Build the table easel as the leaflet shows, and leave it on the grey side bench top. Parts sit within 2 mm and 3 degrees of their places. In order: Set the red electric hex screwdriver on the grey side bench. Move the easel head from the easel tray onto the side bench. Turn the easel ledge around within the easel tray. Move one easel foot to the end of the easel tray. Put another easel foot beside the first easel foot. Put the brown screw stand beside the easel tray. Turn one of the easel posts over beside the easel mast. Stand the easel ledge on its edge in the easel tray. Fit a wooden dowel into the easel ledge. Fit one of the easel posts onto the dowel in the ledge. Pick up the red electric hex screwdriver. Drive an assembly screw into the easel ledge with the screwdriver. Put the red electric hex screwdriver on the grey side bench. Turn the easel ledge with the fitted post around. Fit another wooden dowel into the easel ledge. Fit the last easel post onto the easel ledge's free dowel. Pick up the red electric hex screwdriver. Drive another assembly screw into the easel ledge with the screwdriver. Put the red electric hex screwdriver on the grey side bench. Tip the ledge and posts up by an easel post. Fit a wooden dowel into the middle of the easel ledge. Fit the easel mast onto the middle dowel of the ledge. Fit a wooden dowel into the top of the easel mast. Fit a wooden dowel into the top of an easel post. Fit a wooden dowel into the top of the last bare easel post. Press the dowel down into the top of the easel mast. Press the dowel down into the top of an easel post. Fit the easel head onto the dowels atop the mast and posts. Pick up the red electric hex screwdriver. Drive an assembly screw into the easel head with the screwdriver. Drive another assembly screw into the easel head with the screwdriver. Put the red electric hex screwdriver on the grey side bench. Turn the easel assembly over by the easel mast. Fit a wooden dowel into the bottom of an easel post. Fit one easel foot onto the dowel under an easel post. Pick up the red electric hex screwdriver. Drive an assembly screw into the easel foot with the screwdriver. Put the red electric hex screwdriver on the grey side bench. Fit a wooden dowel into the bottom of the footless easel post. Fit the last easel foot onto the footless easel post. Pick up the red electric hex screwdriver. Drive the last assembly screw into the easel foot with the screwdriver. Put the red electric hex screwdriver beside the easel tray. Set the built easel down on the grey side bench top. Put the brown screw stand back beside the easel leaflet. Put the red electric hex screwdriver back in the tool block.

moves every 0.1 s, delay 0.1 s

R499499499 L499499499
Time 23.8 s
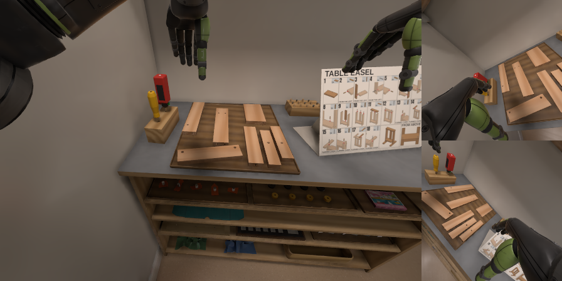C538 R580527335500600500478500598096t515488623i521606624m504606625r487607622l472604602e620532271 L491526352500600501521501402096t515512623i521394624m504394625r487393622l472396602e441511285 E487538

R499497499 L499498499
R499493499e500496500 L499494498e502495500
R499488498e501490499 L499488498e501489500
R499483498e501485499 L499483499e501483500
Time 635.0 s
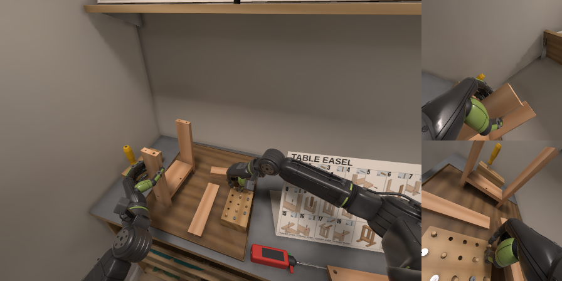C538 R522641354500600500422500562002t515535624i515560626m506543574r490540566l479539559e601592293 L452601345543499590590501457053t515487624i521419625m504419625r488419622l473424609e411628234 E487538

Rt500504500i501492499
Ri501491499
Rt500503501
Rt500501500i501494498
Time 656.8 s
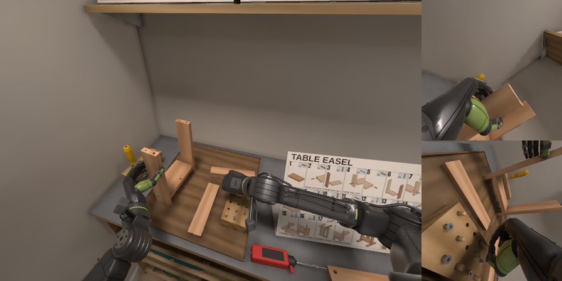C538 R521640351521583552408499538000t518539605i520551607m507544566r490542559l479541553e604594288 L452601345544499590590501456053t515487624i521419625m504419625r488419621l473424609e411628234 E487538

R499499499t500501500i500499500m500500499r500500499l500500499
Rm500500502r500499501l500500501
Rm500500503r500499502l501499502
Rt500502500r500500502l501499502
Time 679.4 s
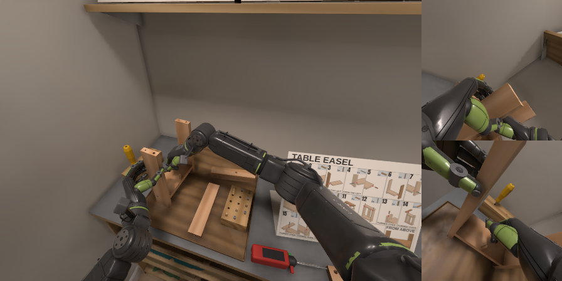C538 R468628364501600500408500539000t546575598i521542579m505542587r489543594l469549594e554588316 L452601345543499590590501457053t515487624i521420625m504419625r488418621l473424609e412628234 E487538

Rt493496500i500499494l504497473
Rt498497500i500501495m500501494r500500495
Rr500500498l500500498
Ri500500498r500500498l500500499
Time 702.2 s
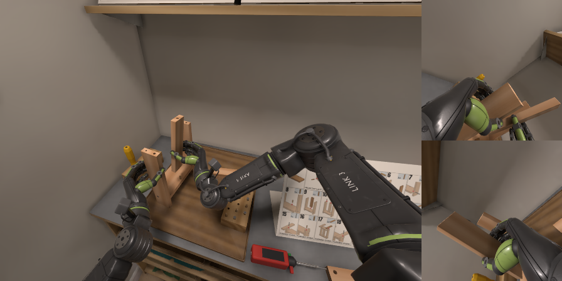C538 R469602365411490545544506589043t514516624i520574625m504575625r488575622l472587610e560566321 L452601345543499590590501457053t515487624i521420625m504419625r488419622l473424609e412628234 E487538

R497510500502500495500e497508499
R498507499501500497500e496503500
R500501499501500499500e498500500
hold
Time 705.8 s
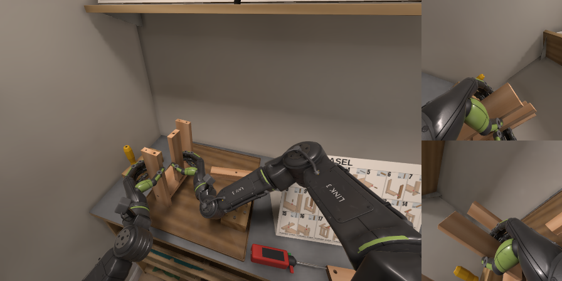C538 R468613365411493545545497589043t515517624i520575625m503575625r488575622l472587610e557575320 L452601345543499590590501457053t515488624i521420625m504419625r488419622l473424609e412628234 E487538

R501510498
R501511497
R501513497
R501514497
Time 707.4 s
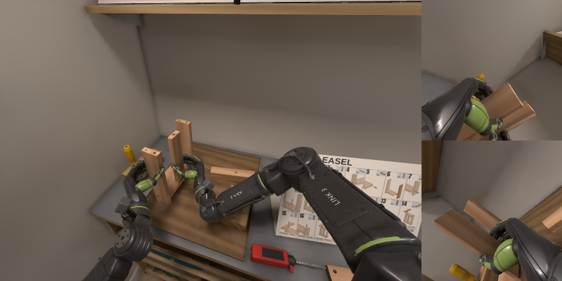C538 R468618366411493545546496589043t522517624i522575625m505575625r488574622l472587610e555579320 L452601346543499590590501457053t515488624i521420625m504419625r488419622l473424609e412628235 E487538

hold
hold
hold
R501506497
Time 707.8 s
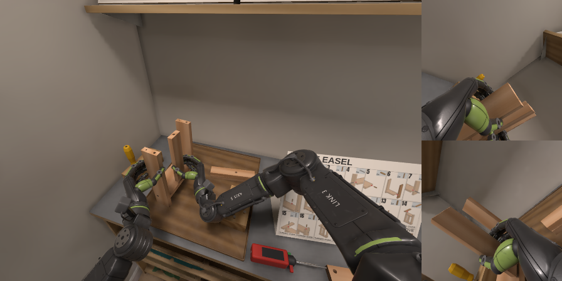C538 R468619366411493545546496589043t522517624i522575625m505575625r488574622l472587610e556580319 L452601346543499590590501457053t515488624i521420625m504419625r488419622l473424609e412628235 E487538

R501502497
R501502498
Rt500540486i499478494m500487496r500494499
R501503497t500515498i500492499m500496499r500498500
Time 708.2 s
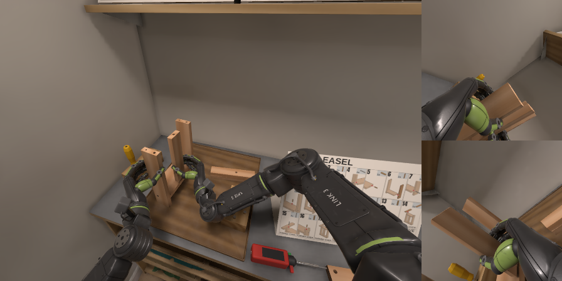C538 R468618366411494545546497589043t521517624i522575625m504575625r488574622l472587610e557579319 L452601345543499590590501457053t515488624i521420625m504419625r488419622l473424609e412628234 E487538

Rt500499500i500501500m500501500r500501500
Rt500497500i500503500m500503500r500503500l500503499
Rt500496500i500505500m500504500r500505500l500505498
Rt497490500i499510500m500510500r500511499l500509497
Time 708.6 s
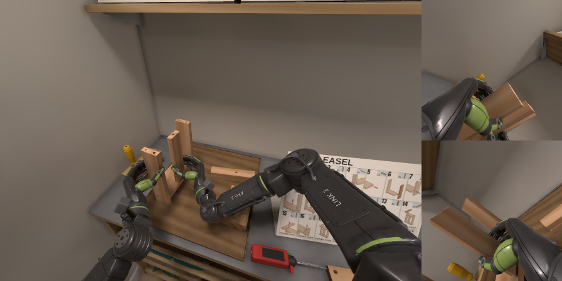C538 R469619365411495545545498589049t521514624i522578626m504578626r488578622l472588610e557580319 L452601345543499590590501457053t515488624i521420625m504419625r488419622l473424609e412628234 E487538

Rt496494500r500508499l500507497
Rt495498500i499502500m500503500r500503500l500504499
Rt497502500i500498500m500498500l500499501
Rt498502500l499496501
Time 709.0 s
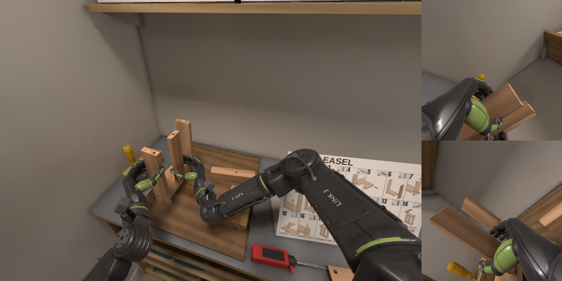C538 R469620365411495545545498589063t517508624i521586626m504586626r488586622l473593608e557580319 L452601345543499590590501457053t515488624i521420625m504419625r488419622l473424609e412628234 E487538

Rr500499500l499496501
hold
Rl499501499
hold
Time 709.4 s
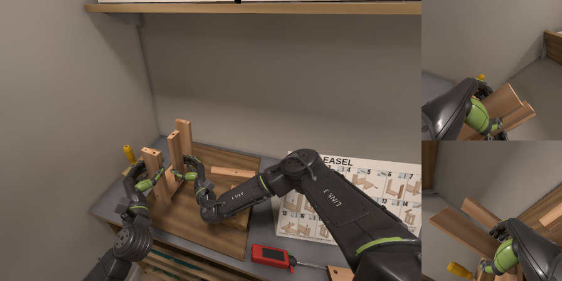C538 R469620365411495545545498589060t515509624i521584626m504584626r488584622l473586610e557580319 L452601345543499590590501457053t515488624i521420625m504419625r488419622l473424609e412628234 E487538

hold
hold
Rl500503499
hold
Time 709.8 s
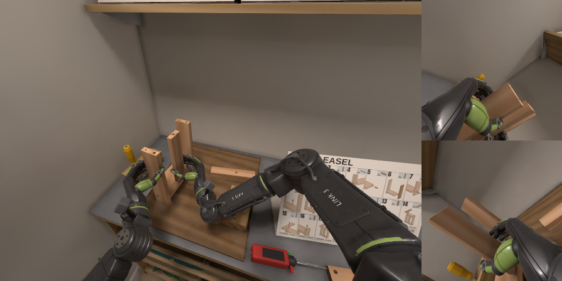C538 R469620365411495545545498589060t515509624i521584626m504584626r488584622l473584611e557579319 L452601345543499590590501457053t515488624i521420625m504419625r488419622l473424609e412628234 E487538

hold
hold
Rl499503499
hold
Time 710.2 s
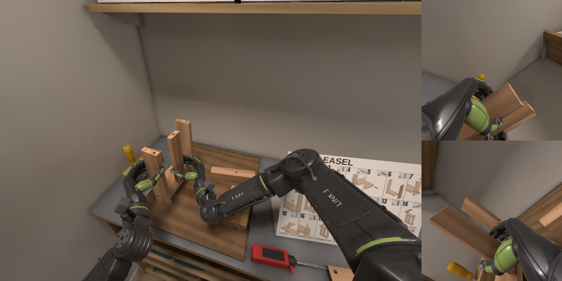C538 R469620365411495545545498589060t515509624i521584626m504584626r488584622l473584611e557580319 L452601345543499590590501457053t515488624i521420625m504419625r488419622l473424609e412628234 E487538

R506497497
R515495493
R521492491499500503500
R524489492497500507500
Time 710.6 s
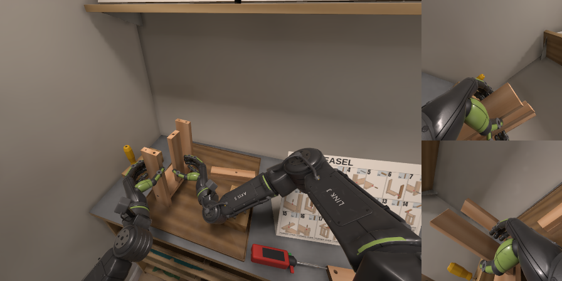C538 R473618363411495545546498589060t515509624i521584626m504584626r488584622l473583611e563578318 L452601345543499590590501457053t515488624i521420625m504419625r488419622l473424609e412628234 E487538

R521486494494501511500
R514484497493502514500
R510484499492502517500
R509485500491501517500
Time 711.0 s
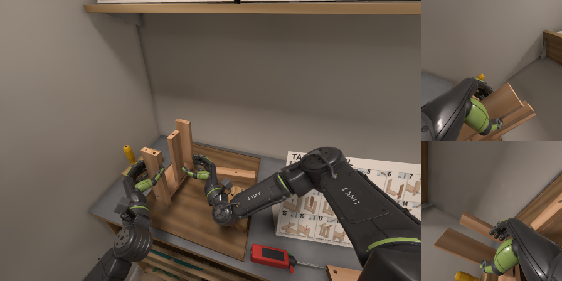C538 R480612361414483548546515588060t515509624i521584626m504584626r488584622l473583611e570577317 L452601345543499590590501457053t515488624i521420625m504419625r488419622l473424609e412628234 E487538

R508485500491501517500e509498498
R509484499492502517500
R508484499492502517500
R508485500492502517500
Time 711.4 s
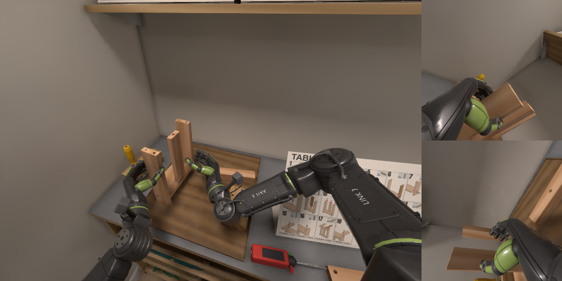C538 R485605362422468553541538583060t515509624i521584626m504584626r488584622l473583611e575577316 L452601345543499590590501457053t515488624i521420625m504419625r488419622l473424609e412628234 E487538

R508485500492502517500
R508486500492502517500
R507487500492502517500
R507486501492502517500
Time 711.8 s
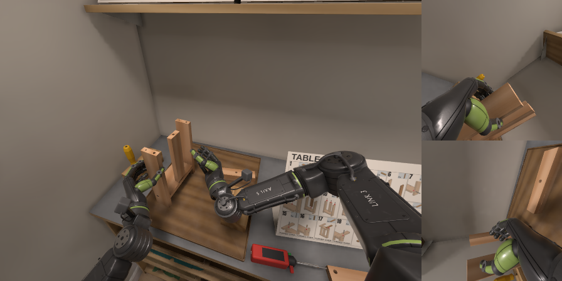C538 R488599362433456560531558576060t515509624i521584626m504584626r488584622l473583611e578578314 L452601345543499590590501457053t515488624i521420625m504419625r488419622l473424609e412628234 E487538

R507486501493502517500
R507487500494502518500
R507488501493502518500e503502498
R506489501493502517500e502500499
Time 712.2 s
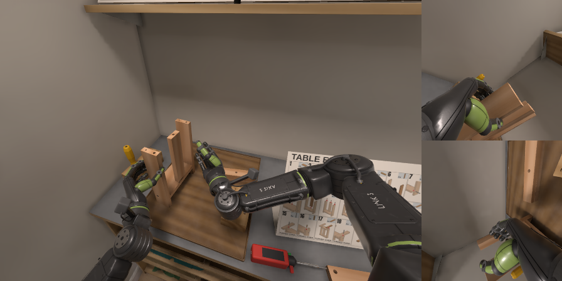C538 R492593363449447567515572568060t515509624i521584626m504584626r488584622l473583611e581579313 L452601345543499590590501457053t515488624i521420625m504419625r488419622l473424609e412628234 E487538

R506488502494503517500e501501499
R505489502494503518500e501503499
R505489501494502518500
R505490501494502518500
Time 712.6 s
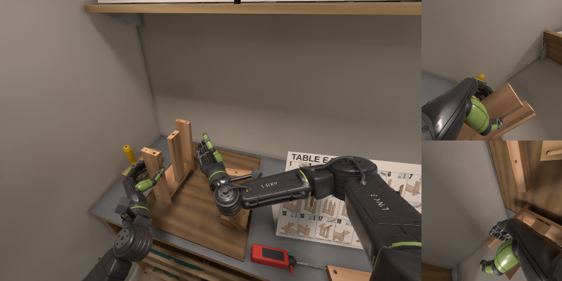C538 R495588365466443575497580560060t515509624i521584626m504584626r488584622l473583611e581580313 L452601345543499590590501457053t515487624i521420625m504419625r488419622l473424609e412628234 E487538

R505490501494503518500
R504490501494503518500
R503490501494503518500
R502491501494503517500
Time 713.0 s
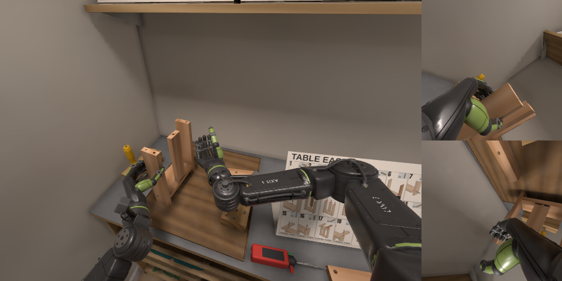C538 R498584366485443581477582553060t515509624i521584626m504584626r488584622l473583611e581582312 L452601345543499590590501457053t515488624i521420625m504419625r488419622l473424609e412628234 E487538

R502492501494502518500
R503492500495502518500
R503492500495503518500
R502492501495503518500
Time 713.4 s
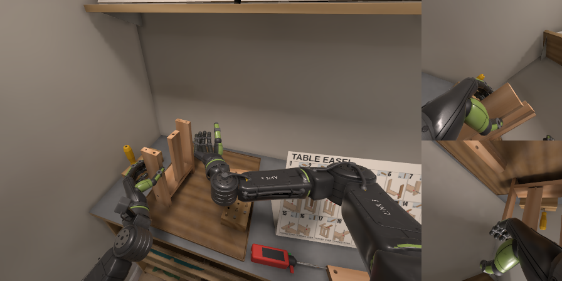C538 R500581367503449586457577547060t515509624i521584626m504584626r488584622l473583611e580584311 L452601345543499590590501457053t515488624i521420625m504419625r488419622l473424609e412628234 E487538

R501493501494503517500e495502501
R500494500494503518500e494502501
R500493500495503518500
R500494501495503518500
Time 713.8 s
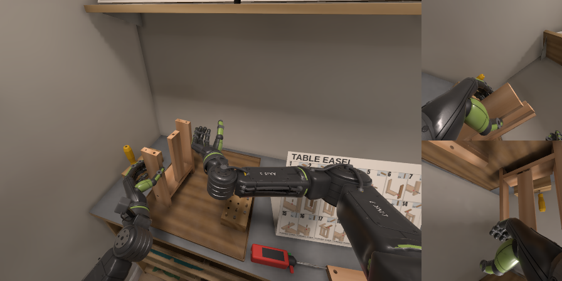C538 R501579367520460590439567543060t515509624i521584626m504584626r488584622l473583611e577586312 L452601345543499590590501457053t515488624i521420625m504419625r488419622l473424609e412628234 E487538

R500494501495503518500
R499494500495503518500
R499494500495504518500
R498495500495504518500
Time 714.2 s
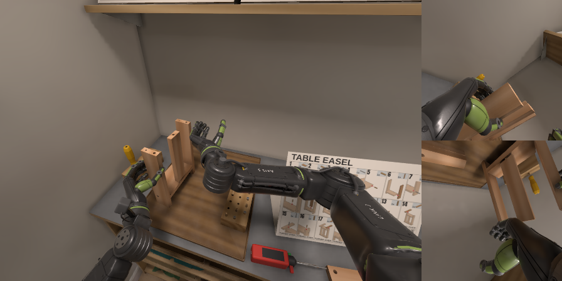C538 R501578368533475591425551542060t515509624i521584626m504584626r488584622l473583611e574589312 L452601345543499590590501457053t515488624i521420625m504419625r488419622l473424609e412628234 E487538

R498496500496503513500
R499497499498501506500
hold
hold
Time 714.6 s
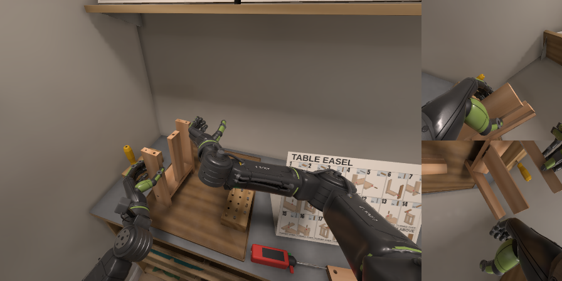C538 R501577368540485591419541542060t515509624i521584626m504584626r488584622l473583611e572590312 L452601345543499590590501457053t515488624i521420625m504419625r488419622l473424609e412628234 E487538

hold
hold
hold
R499497500498502507500
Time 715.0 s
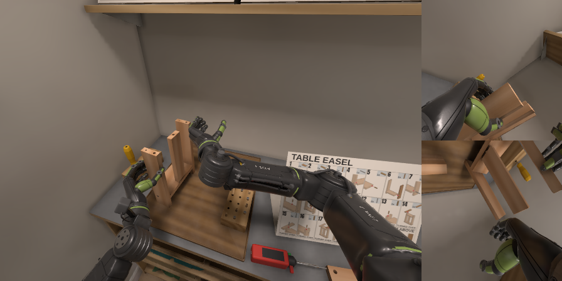C538 R501577368540485591419541542060t515509624i521584626m504584626r488584622l473583611e572590312 L452601345543499590590501457053t515488624i521420625m504419625r488419622l473424609e412628234 E487538

R497495500496503515500
R496496500495504518500
R496496500495504518500
R495495500495504518500
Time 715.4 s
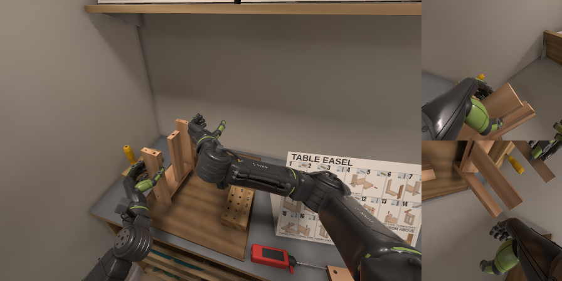C538 R500576369546500589414526544060t515509624i521584626m504584626r488584622l473583611e567593311 L452601345543499590590501457053t515487624i521420625m504419625r488419622l473424609e412628234 E487538

R495496499495504518500e488504501
R494497499494504518500
R494496499494504518500
R493496499495504517500
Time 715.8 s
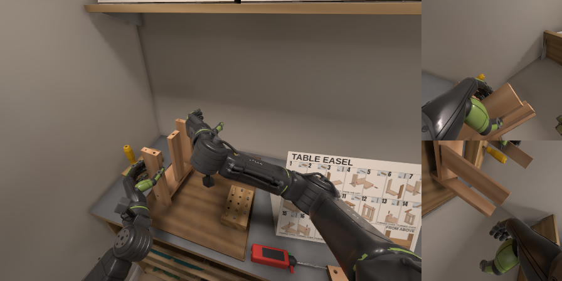C538 R497575369548520585412505548060t515509624i521584626m504584626r488584622l473583611e561595312 L452601345543499590590501457053t515487624i521420625m504419625r488419622l473424609e412628234 E487538

R494496500495504517500
R493496500495505518500
R493497499494505518500
R492497499494505517500
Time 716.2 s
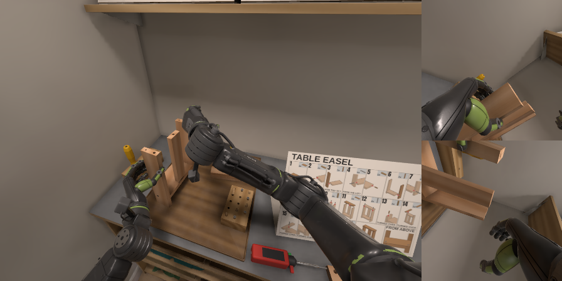C538 R494575369546540580417486554060t515509624i521584626m504584626r488584622l473583611e555598311 L452601345543499590590501457053t515488624i521420625m504419625r488419622l473424609e412628234 E487538

R492496499494505517500
R492496499494505517500
R492496499494505517500e487497501
R491496499494506517500e492492504
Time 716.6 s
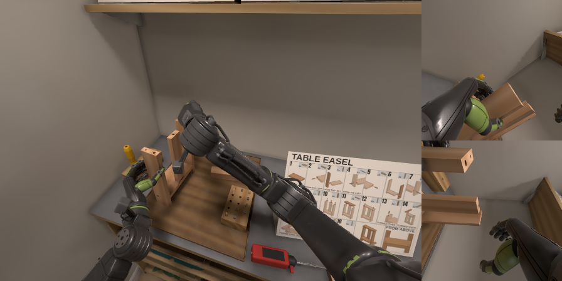C538 R490575368538559571427472562060t515509624i521584626m504584626r488584622l473583611e548598310 L452601345543499590590501457053t515487624i521420625m504419625r488419622l473424609e412628234 E487538

R490496499494506517500e490493503
R490497498494506516500e491493504
R490496498494506516500e490493503
R489496499493506517500e488494502
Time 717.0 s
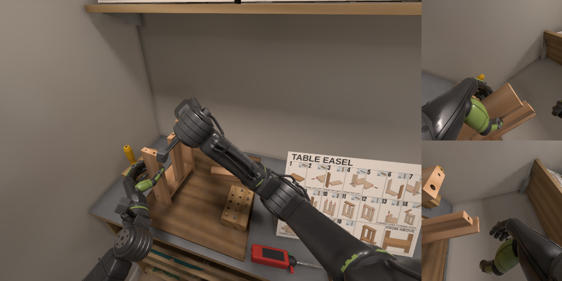C538 R485574368528573562442461572060t515509624i521584626m504584626r488584622l473583611e544595312 L452601345543499590590501457053t515487624i521420625m504419625r488419622l473424609e412628234 E487538

R489496499493507517500e492491504
R489497499493507516500e496487506
R489496499493507516500e498485507
R489497499492507516500e498485507
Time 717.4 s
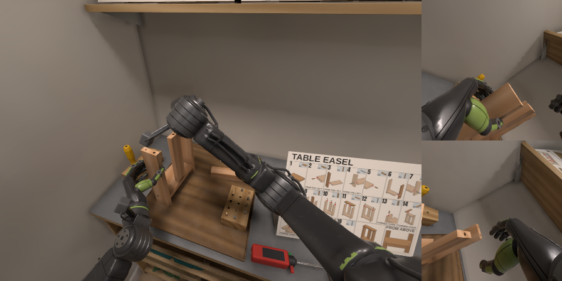C538 R479574367513585551460457581060t515509624i521584626m504584626r488584622l473583611e541590314 L452601345543499590590501457053t515488624i521420625m504419625r488419622l473424609e412628234 E487538

R489497499492507516500e498486506
R488497499492508516500e498484506
R488497499492509515500e497485505
R488497500492509515500e496485505
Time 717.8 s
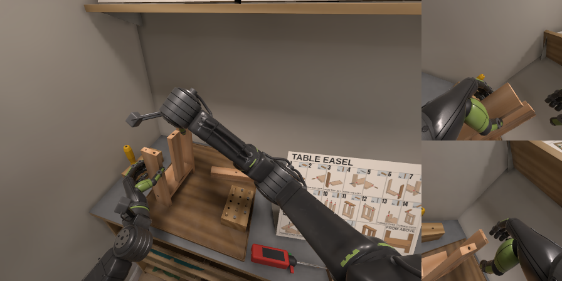C538 R473573367498592539481461590060t515509624i521584626m504584626r488584622l473583611e540584317 L452601345543499590590501457053t515488624i521420625m504419625r488419622l473424609e412628234 E487538

R488498499492509515500e497484505
R488498499491509514500e496485504
R488497500491509514500e495486503
R487497500491509514500e496485503
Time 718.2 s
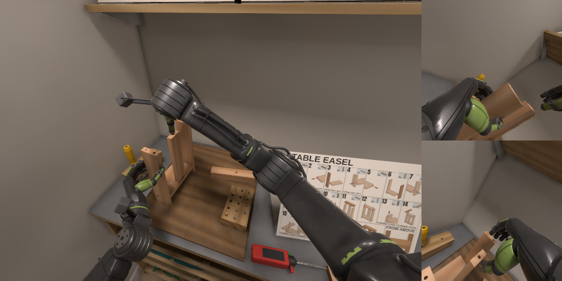C538 R467573366482594528501471596060t515509624i521584626m504584626r488584622l473583611e538577318 L452601345543499590590501457053t515487624i521420625m504419625r488419622l473424609e412628234 E487538

R487498500491510514500e496484503
R488498499491510514500e495484503
R488498499491510513500e496486502
R490498500492508512500e497487502
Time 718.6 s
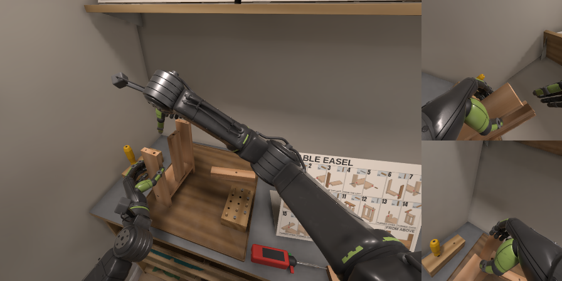C538 R460572366466592519520487597060t515509624i521584626m504584626r488584622l473583611e536570320 L452601345543499590590501457053t515487624i521420625m504419625r488419622l473424609e412628234 E487538

R492498500494507510500e498491501
R495498500496505507500e499493501
R497499499497503504500e500494501
hold
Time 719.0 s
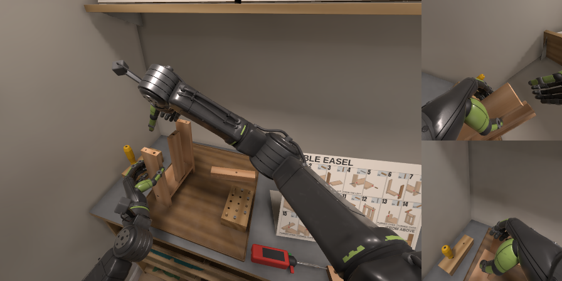C538 R456572366456589515530499595060t515509624i521584626m504584626r488584622l473583611e536567320 L452601345543499590590501457053t515487624i521420625m504419625r488419622l473424609e412628234 E487538

hold
hold
hold
hold
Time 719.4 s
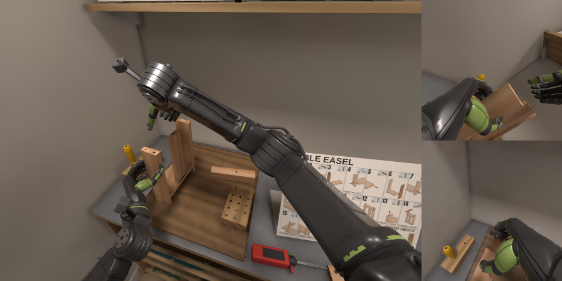C538 R456571366456588515531500595060t515509624i521584626m504584626r488584622l473583611e536566320 L452600345543499590590501457053t515487624i521420625m504419625r488419622l473424609e412628234 E487538

R502499498
hold
hold
hold
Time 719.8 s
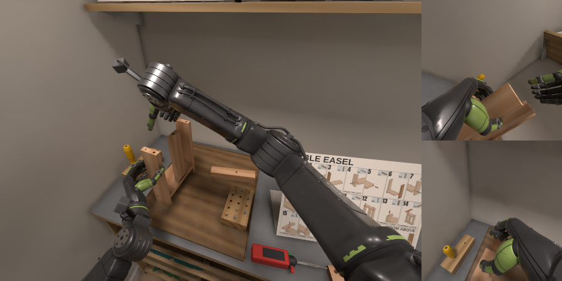C538 R456571366456588515531500595060t515509624i521584626m504584626r488584622l473583611e536566320 L452601345543499590590501457053t515487624i521420625m504419625r488419622l473424609e412628234 E487538

hold
Rt513507501i500508499m500503500
Rt540528495i502526495m500520501r499510500l498506498
Rt553551479i504543484m500544495r498527498l494518493
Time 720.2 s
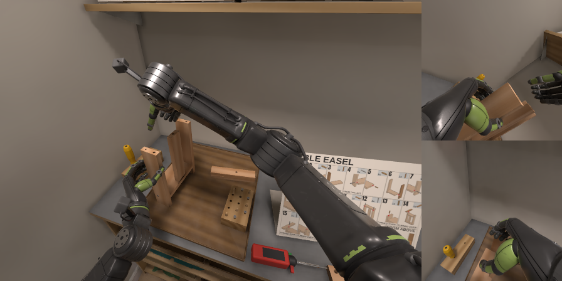C538 R456571366456588515531500595059t524514625i521590625m504586626r488585622l473583611e536566320 L452601345543499590590501457053t515487624i521420625m504419625r488419622l473424609e412628234 E487538

Rt537567462i504543477m500558480r496545487l490530484
Rt498568455i503527482m500544477r496545478l489533478
Rt483545469i501512490r497529480l492524480
Rt490518485i501506494m500507493l496511488
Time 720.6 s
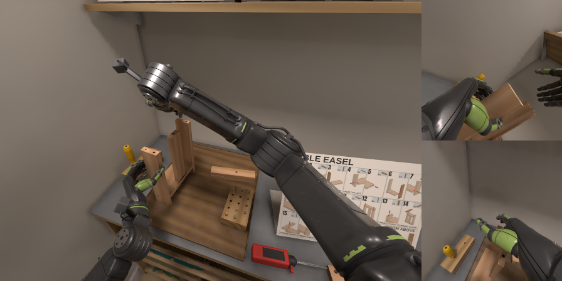C538 R456571366456588515531500595036t567593582i526638603m504649607r483637605l463615594e536566320 L452601345543499590590501457053t515487624i521420625m504419625r488419622l473424609e412628234 E487538

Rt498501500i500486510m500496504r500502498
Rt502488511i497437517m500453523r501478516l500497502
Rt494478520i495407487m501404506r505424517l505461516
Rt481471521i495426453m501402457r507400478l514425498
